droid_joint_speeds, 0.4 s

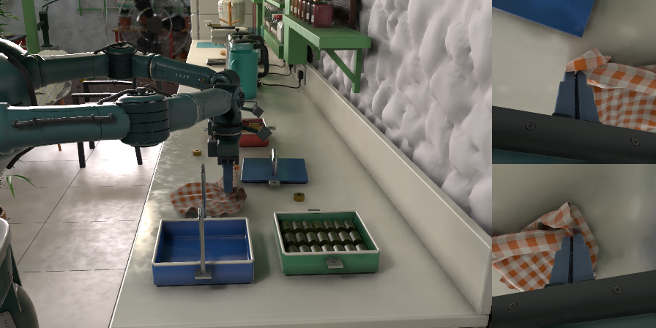R joints 89 -1 -96 54 -86 84 -116, 550 27 64, 0 1 -100, -17 -98 -1, 2. L joints 92 29 -100 66 -85 83 -153, 579 198 62, -1 -1 -100, -18 -98 1, 2. Torso joints 508. Base. Camera 329 -1102 534, 21 92 -34, 97 -23 0

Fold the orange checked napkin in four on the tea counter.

[-0.07, -0.10, -0.02, -0.26, -0.02, -0.04, -0.16, 0.69, -0.07, -0.12, -0.01, -0.24, -0.02, -0.05, -0.12, 0.69, 0.000, 0.000, 0.000, 0.000]
